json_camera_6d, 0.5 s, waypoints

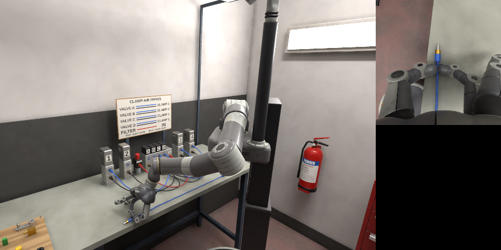R -261 447 1038, -45 89 -4, -69 -32 65, 0, tips 0 -14 157, 30 122 160, 0 9 161, -30 123 158. Base. Camera 720, 2 -96 -27
{"arm": {"position": [-0.261, 0.447, 1.038], "rotation": [-0.570, -0.317, -0.758, -0.689, -0.319, 0.651], "gripper": 0.000, "thumb": [0.000, -0.014, 0.157], "index": [0.030, 0.122, 0.160], "middle": [0.000, 0.009, 0.161], "ring": [-0.030, 0.123, 0.158]}, "base": [0.000, 0.000, 0.000]}

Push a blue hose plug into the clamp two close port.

{"arm": {"position": [-0.262, 0.416, 1.031], "rotation": [-0.565, -0.311, -0.765, -0.693, -0.324, 0.644], "gripper": 0.001, "thumb": [0.000, 0.001, 0.149], "index": [0.030, 0.115, 0.166], "middle": [0.000, -0.016, 0.144], "ring": [-0.030, 0.115, 0.166]}, "base": [0.000, 0.000, -0.001]}
